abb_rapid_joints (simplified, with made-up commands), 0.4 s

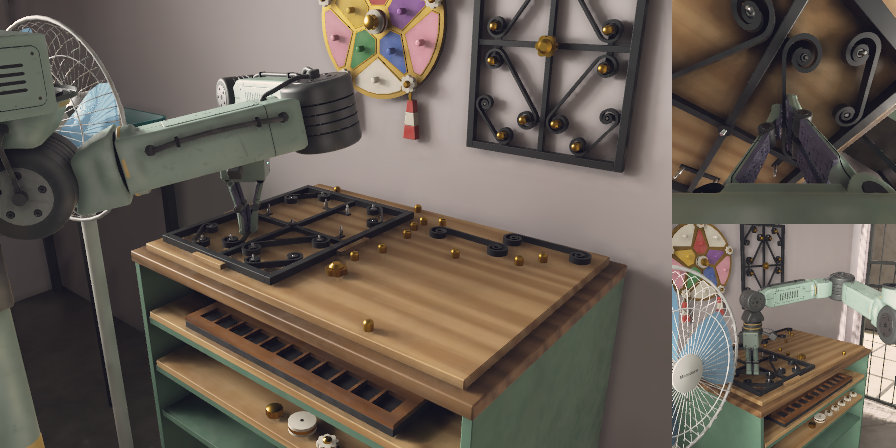R joints 37 99 -93 110 98 -84 37, 673 143 37, 0 0 -100, -57 82 0, 4. Torso joints 618. Base. Camera -83 -759 477, 70 62 -36, 66 -75 -2
MoveAbsJ [37.4,99.3,-92.5,110.3,97.8,-84.4,37.2], v10, fine, tool0;
g_MoveTo 3.5;
Set_torso [617.7];
Set_base [0.0,0.0,0.0];

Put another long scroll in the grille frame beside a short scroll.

g_MoveTo 14.0;
